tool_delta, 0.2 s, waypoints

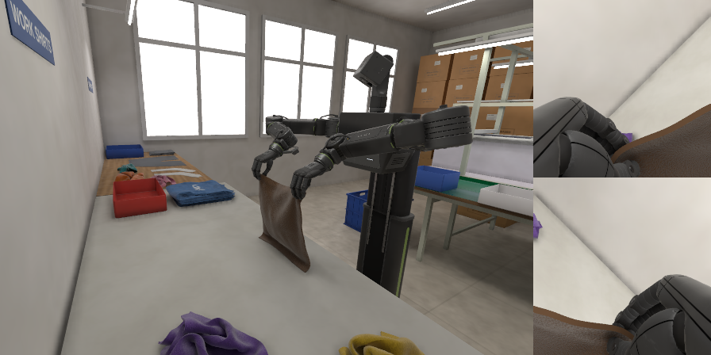R -15 249 1000, -18 97 -13, -80 -22 -55, 0, tips 14 37 102, 17 50 105, 4 49 104, -11 45 102, -23 46 92. L 108 250 783, -20 97 -10, 89 22 41, 0, tips 15 -36 103, 18 -48 105, 4 -48 104, -10 -44 102, -23 -46 92. Base. Camera 514, 1 24 97, 100 -3 0

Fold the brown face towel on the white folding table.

R497533544504500500501t501511495i499489496m499497498r500500500l501501500 L496468544497500500500t500485493i499510496m500504498r500499500 B500500500
